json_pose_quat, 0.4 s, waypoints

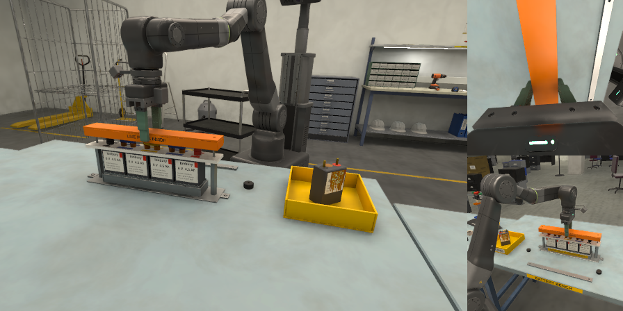R 660 12 146, 0 0 -100, -92 -40 0, 48. Base. Camera 1039 566 321, -75 -58 -33, -62 78 3
{"arm": {"position": [0.660, 0.012, 0.146], "rotation": [0.000, 0.837, -0.548, 0.000], "gripper": 0.048}, "base": [0.000, 0.000, 0.000]}

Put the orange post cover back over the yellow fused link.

{"arm": {"position": [0.660, 0.012, 0.135], "gripper": 0.038}}
